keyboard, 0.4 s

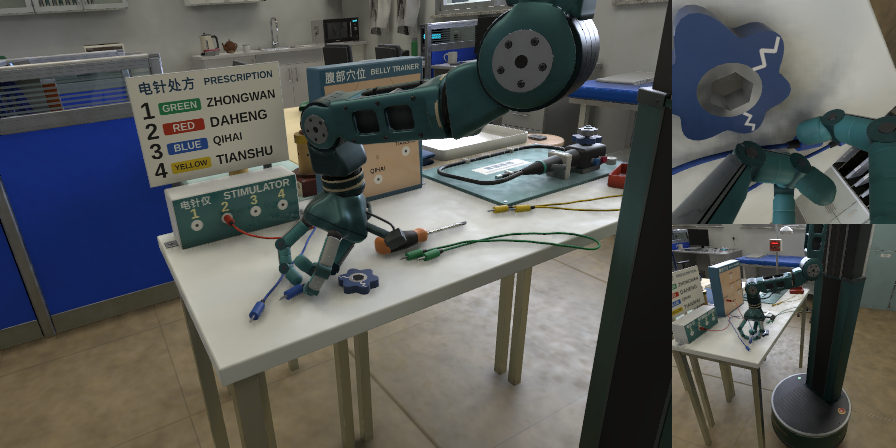R -67 350 590, -44 84 -30, -69 -54 -48, 31, tips 0 29 106, 18 10 137, -18 10 137. Base. Camera 348, -3 39 92, 100 7 0

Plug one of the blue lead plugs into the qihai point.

> x29 thumb 0 0 -2 index -10 -6 -7 middle 10 -6 -7
